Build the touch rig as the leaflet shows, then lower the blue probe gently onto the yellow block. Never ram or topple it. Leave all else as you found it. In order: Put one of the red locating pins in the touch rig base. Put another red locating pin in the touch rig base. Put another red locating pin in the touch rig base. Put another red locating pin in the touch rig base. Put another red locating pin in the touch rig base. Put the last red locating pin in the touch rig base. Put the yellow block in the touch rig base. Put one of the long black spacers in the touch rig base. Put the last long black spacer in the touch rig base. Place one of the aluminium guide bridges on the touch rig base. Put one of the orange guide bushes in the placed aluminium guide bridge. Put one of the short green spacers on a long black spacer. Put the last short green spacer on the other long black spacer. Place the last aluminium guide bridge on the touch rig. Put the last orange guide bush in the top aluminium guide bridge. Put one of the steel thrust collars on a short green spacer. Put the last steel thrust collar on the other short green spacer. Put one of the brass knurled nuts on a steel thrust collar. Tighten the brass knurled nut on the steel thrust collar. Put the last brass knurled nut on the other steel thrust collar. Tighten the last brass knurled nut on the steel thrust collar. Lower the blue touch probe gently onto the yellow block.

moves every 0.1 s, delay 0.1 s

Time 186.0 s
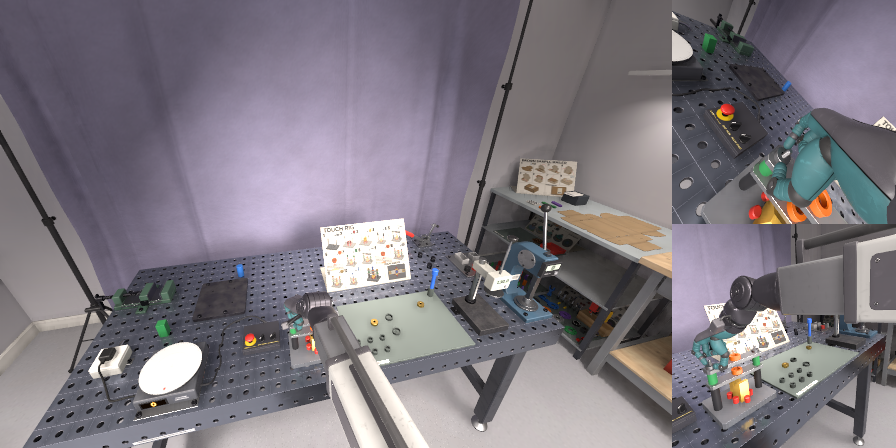C528 R462682413490599511447486583007t517527605i519565605m507532571r492529564l483531556e494636364

R502499501t500498499i499505500m500502509r499501509l500500509
Rt500500499i499501500m499503509l500500505
Rm499502507r499501504l500501508
Rm499502506r500501503
Rm500501503r500501503l500501505
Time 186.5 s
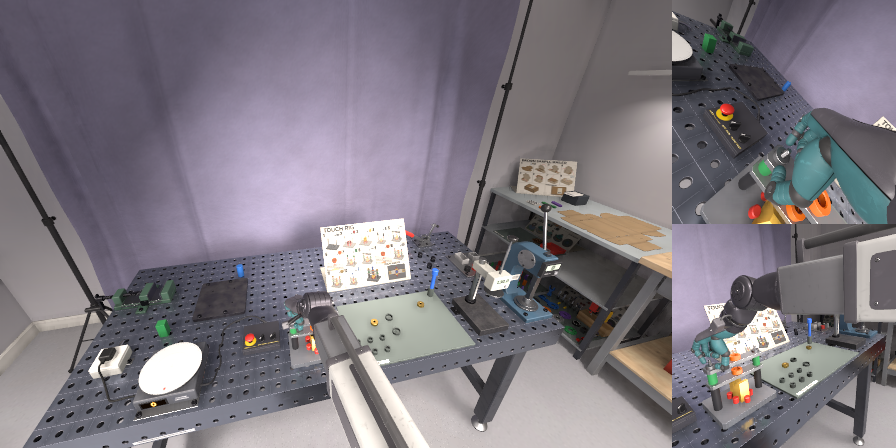C528 R462682413490599511447486583016t517523604i517572605m506535584r491530574l482531566e494636364

Rm500501502r500501503
Rl500501502
Rl500501502
R501497501
R501494501
R501491501
R501488501
